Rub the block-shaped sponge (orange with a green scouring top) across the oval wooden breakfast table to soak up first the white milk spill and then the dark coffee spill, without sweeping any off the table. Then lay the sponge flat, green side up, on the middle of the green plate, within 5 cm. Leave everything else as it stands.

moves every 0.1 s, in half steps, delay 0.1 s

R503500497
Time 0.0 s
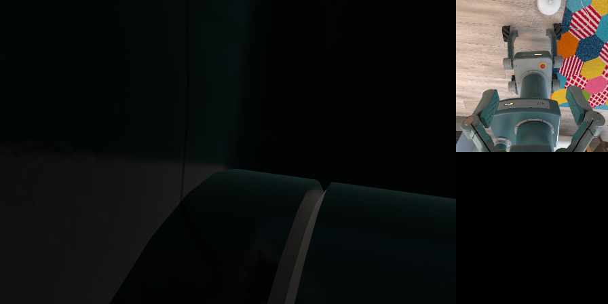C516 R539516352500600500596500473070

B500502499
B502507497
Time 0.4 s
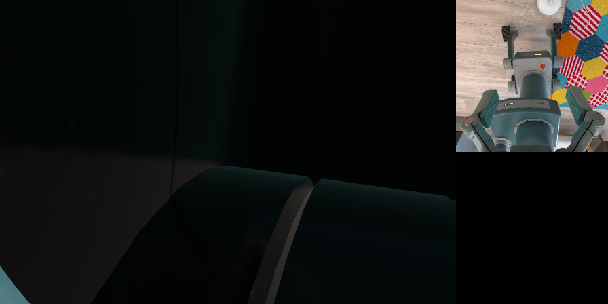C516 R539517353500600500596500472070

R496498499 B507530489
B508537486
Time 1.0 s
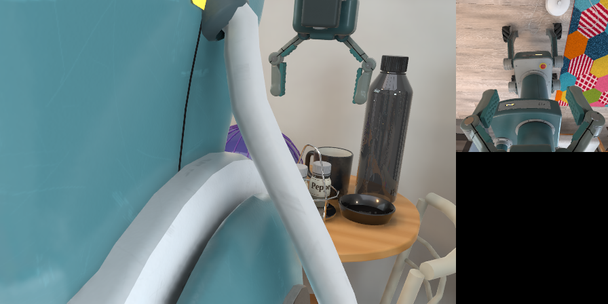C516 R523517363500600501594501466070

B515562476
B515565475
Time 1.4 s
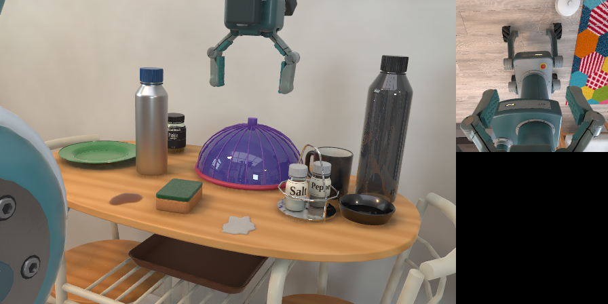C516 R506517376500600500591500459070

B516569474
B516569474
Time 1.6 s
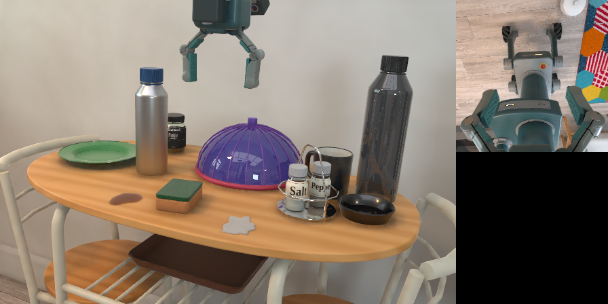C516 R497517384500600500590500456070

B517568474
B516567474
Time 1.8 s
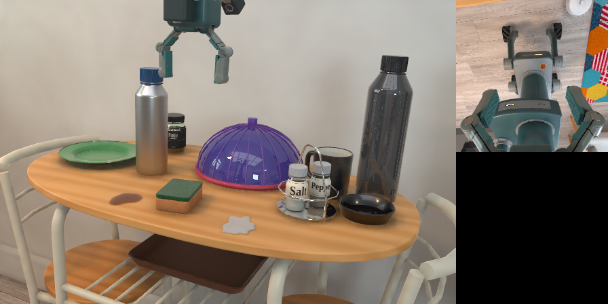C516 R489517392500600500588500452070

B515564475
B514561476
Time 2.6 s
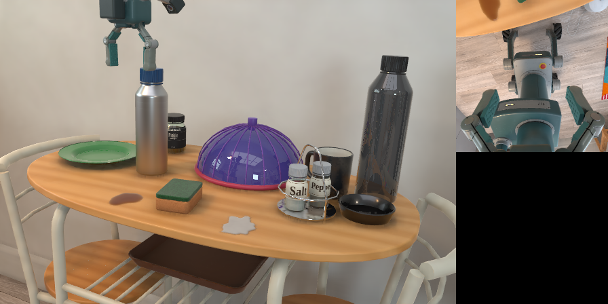C516 R464517420500600500581500441070

B505523491
B503516494
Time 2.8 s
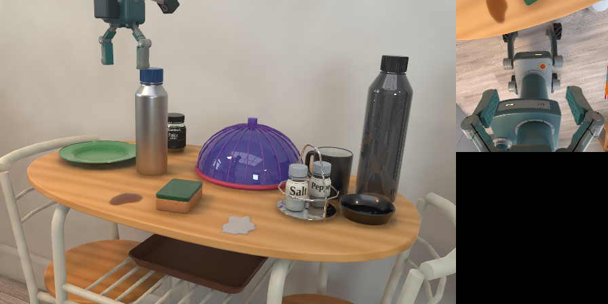C516 R461517423500600500580500440070

B501508497
hold
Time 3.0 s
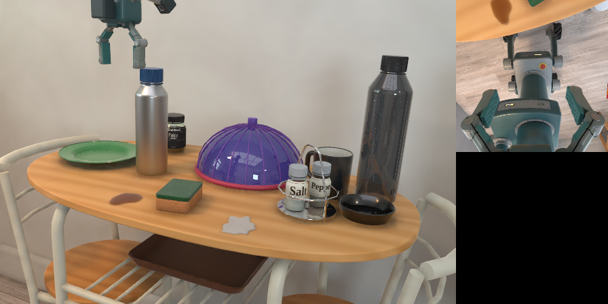C516 R460517425500600500579500439070

hold
R500498497
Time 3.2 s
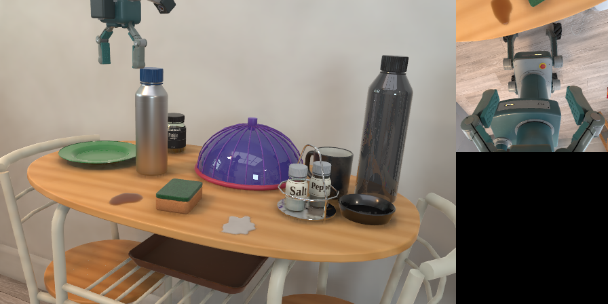C516 R460517425500600500579500439070

hold
hold
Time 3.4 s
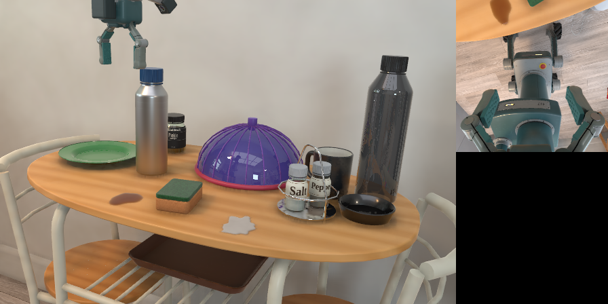C516 R460517425500600500579500439070

hold
hold
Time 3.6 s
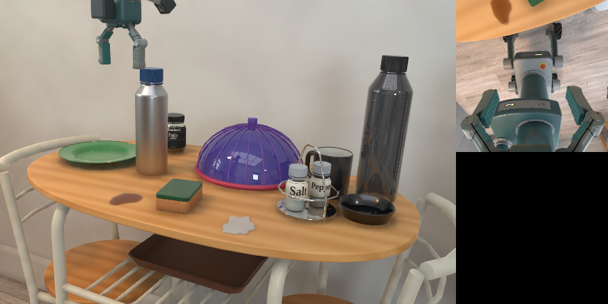C516 R460517425500600500579500439070

hold
hold
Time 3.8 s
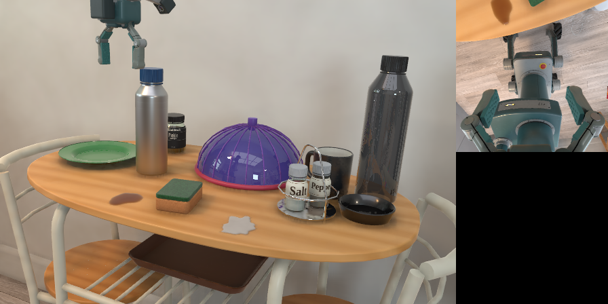C516 R460517425500600500579500439070

R506512502500496500500
R513530509500492500500
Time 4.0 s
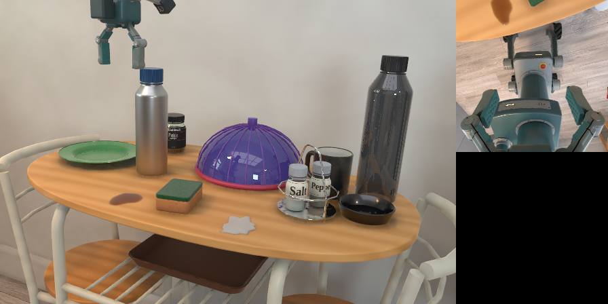C516 R460517425500600500580500439070

R524554518499486501500
R533572524500480500500
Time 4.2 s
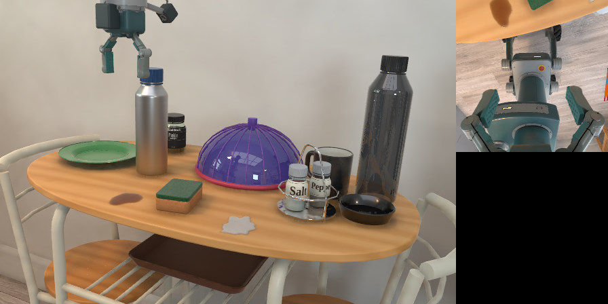C516 R462522427500600500582500443070

R537586528500476500500
R539590529501476499500
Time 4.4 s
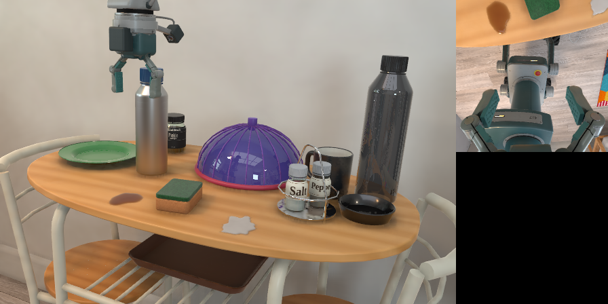C516 R465531430500600500586500450070

R540592530501476499500
R540590530501474499500
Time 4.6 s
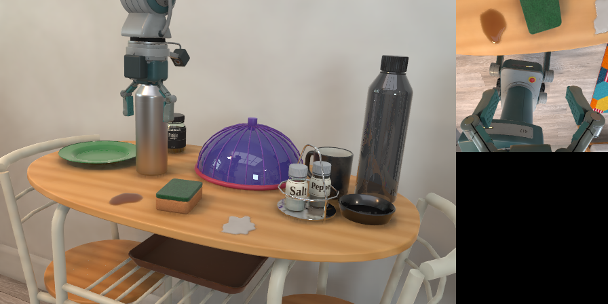C516 R470541433500600500591500458070

R536588529501476501500
R533580526501478501500
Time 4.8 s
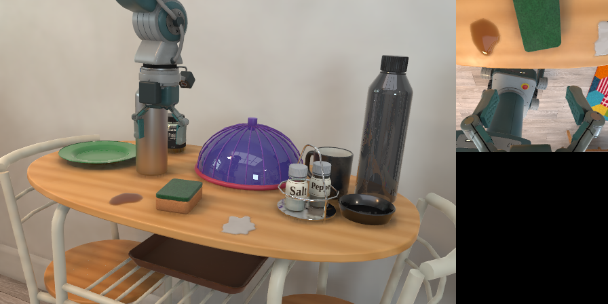C516 R474551437500600499594500467070

R527560518501482499500
R519538512501488499500
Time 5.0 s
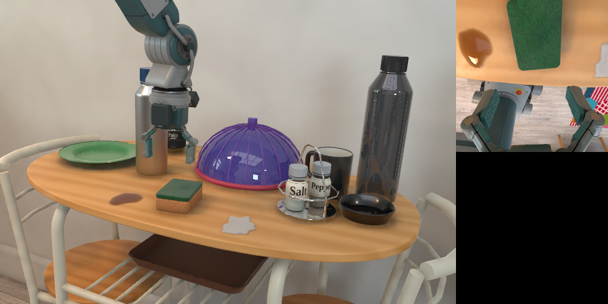C516 R478560440499600499597501474070

R510516506
R501502501
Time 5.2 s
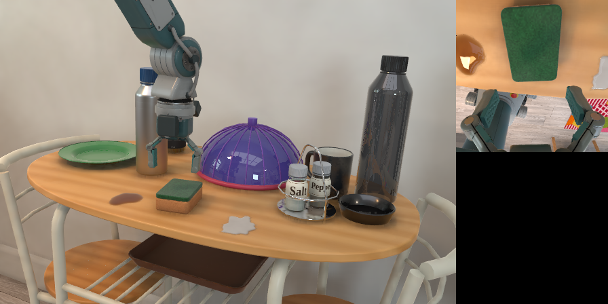C516 R479564441499600500597501477070

hold
hold
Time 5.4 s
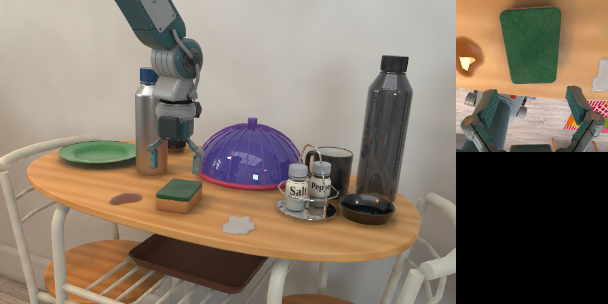C516 R479564441499600500597501477070

hold
hold
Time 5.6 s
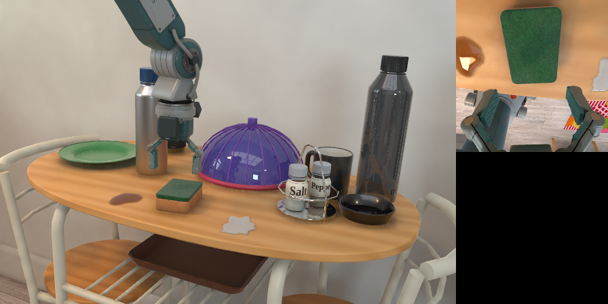C516 R479564441500600500597500477070

R500496497
R500494497
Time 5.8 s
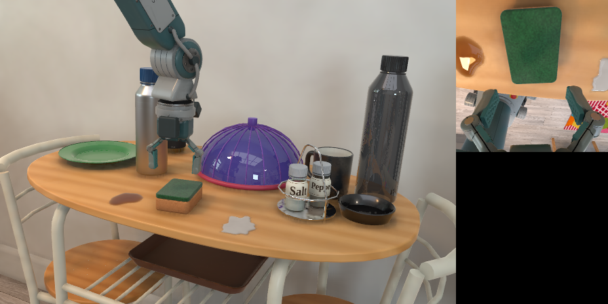C516 R479564441500600500597500477070

hold
R500496497
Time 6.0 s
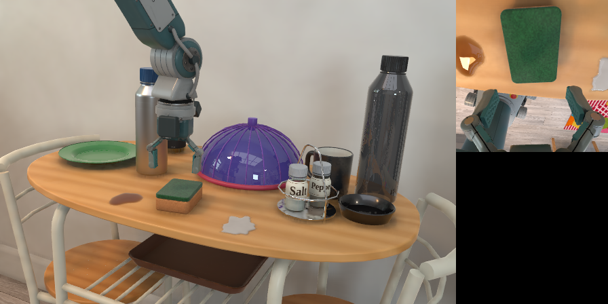C516 R479563441500600500597500477070

hold
hold
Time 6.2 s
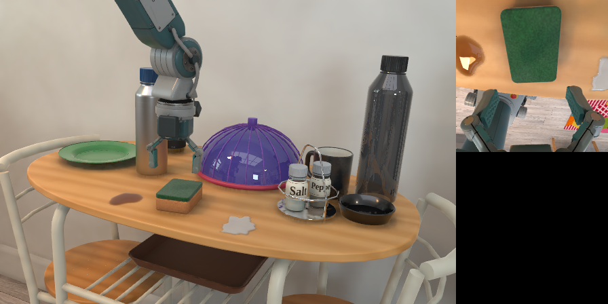C516 R479563441500600500597500477070

R502506507
R505518518
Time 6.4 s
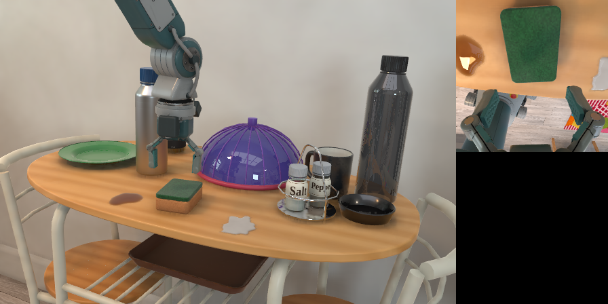C516 R479563441500600500597500477070

R507532525
R507538525
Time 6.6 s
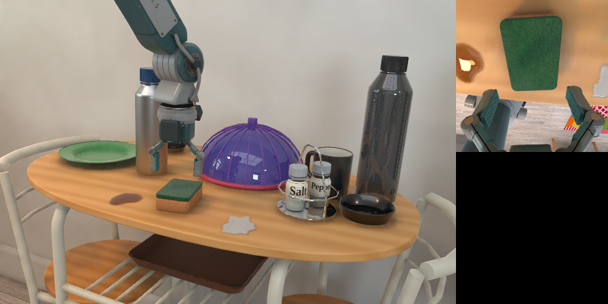C516 R480566444499600500597500477070

R504540514
R502534504
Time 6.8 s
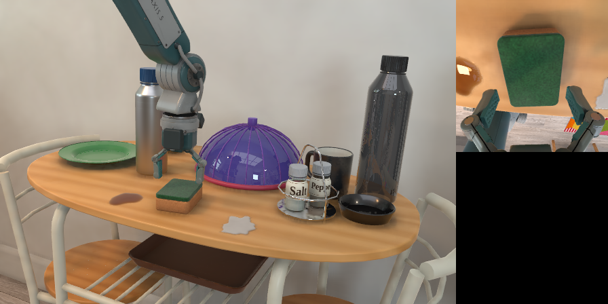C516 R481571447499600500597500477070

R501530499
R500524497
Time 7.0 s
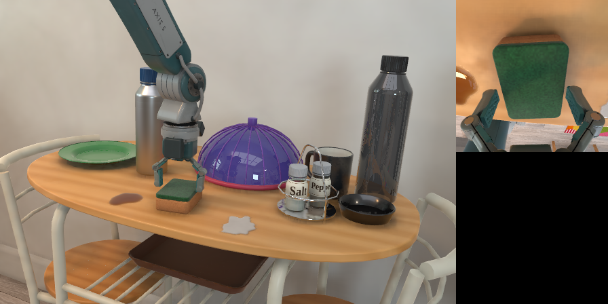C516 R481575447499600500597500477070

R500512497
hold
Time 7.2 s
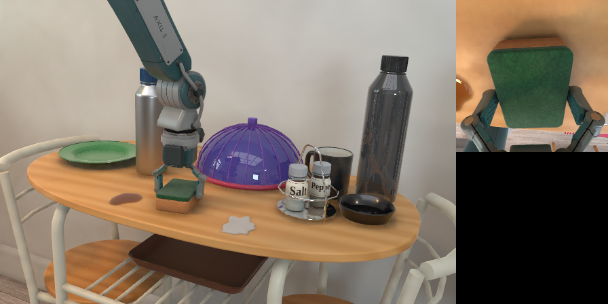C516 R481578447499600500597500477070

R499498499
R499498499501500499473
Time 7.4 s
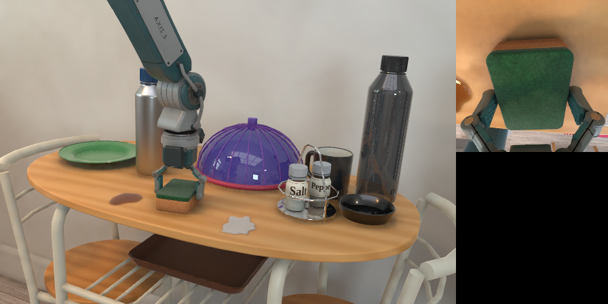C516 R481578447500600500597500477070

hold
R500496497500500500500
